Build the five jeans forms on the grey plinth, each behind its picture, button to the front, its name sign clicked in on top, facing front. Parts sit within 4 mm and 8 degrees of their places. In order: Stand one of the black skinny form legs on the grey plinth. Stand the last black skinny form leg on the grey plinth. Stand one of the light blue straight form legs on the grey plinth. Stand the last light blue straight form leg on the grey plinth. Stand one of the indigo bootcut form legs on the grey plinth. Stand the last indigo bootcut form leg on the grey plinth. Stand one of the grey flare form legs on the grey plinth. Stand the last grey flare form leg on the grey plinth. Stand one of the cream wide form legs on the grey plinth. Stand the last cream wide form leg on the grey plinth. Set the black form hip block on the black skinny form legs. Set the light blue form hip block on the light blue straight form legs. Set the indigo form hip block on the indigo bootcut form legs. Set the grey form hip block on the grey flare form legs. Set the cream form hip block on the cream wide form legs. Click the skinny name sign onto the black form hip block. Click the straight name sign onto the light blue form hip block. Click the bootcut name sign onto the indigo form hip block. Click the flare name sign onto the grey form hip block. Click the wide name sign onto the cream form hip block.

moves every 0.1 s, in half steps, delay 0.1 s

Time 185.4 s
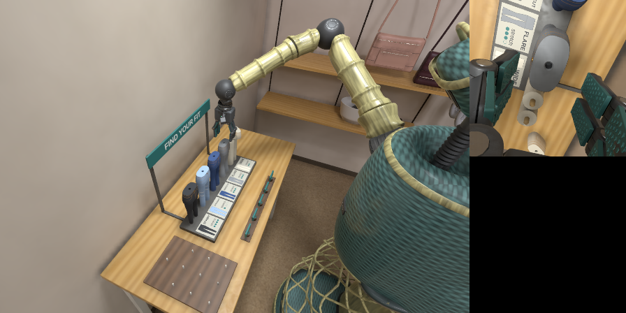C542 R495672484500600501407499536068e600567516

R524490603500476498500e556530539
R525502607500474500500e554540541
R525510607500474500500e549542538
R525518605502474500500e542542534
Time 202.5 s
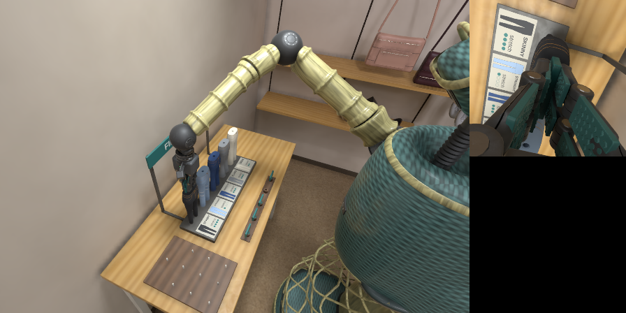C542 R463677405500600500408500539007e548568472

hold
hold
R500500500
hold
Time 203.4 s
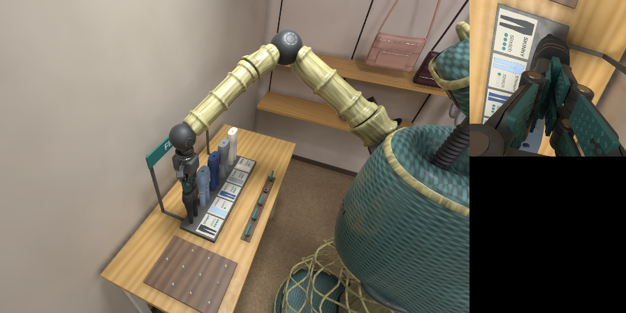C542 R463677405500600500408500539009e548568472

hold
R502498500
R502482500
R500458500
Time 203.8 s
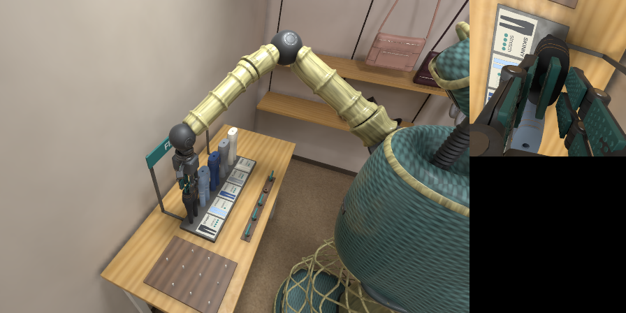C542 R463677405500600500408500539033e548568472

R510440498
R525436493e529468510
R550456487e534468515
R578484481e536468517
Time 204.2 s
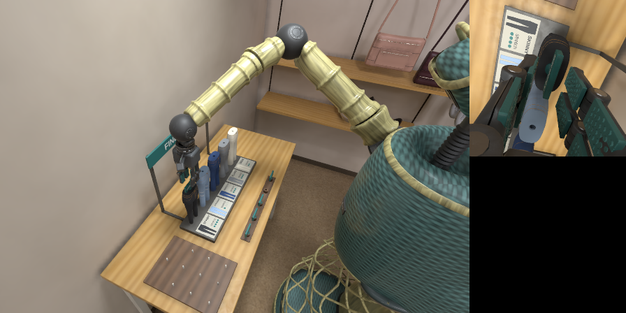C542 R465666405500600500408500539033e553562473

R595510475e534470515
R599524474e529474512
R593544476e520482506
R585562477e506494501
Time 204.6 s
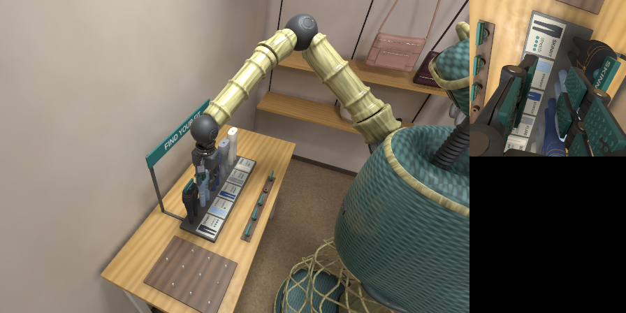C542 R484667400499600500408499539033e560556476

R576576481e493506495
R566584484e481512490
R560590485e473514481
R560592485e470516476
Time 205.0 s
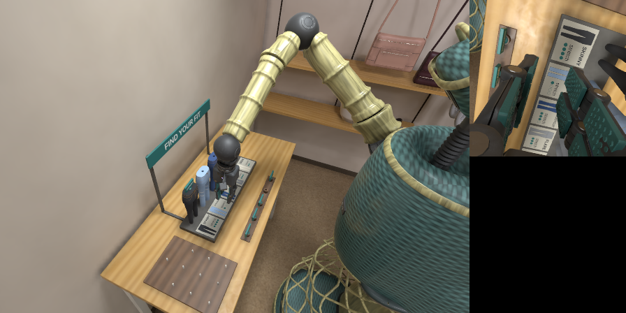C542 R502685395500600500408500539033e558556473

R560590485e467520470
R558590483e462524465
R556590486e459524460
R554588486e457526454
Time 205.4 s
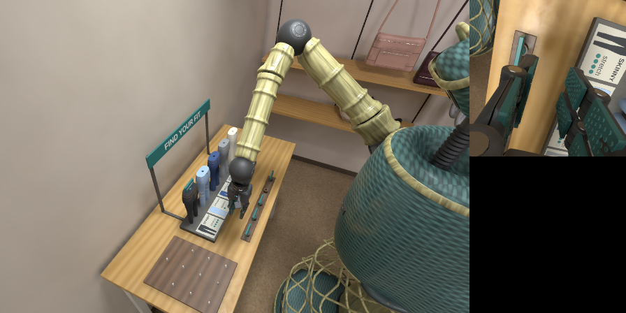C542 R515705391500600500408500539033e550561466

R545576488
R531558491
R520534496
hold
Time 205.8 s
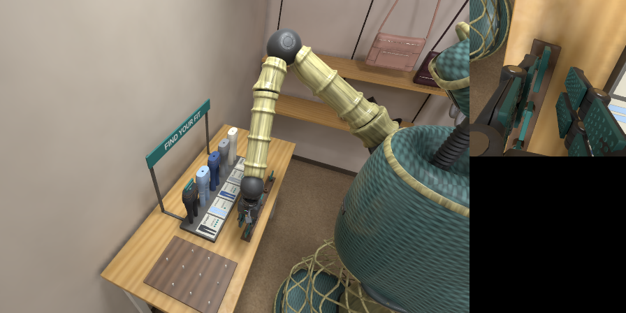C542 R523720389500600500408500539033e543565458

hold
hold
R500520500
R500542500e477532491
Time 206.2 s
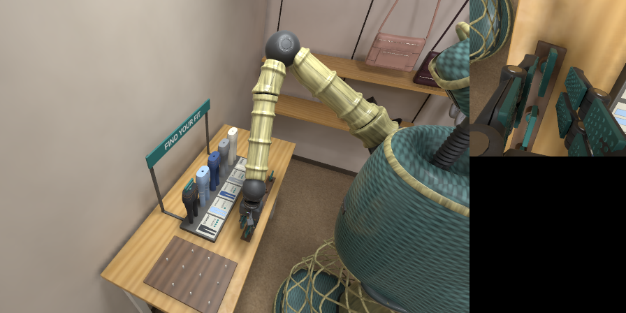C542 R524720389500600500408500539033e542566457

R500548498
R500542498
R502524500
hold
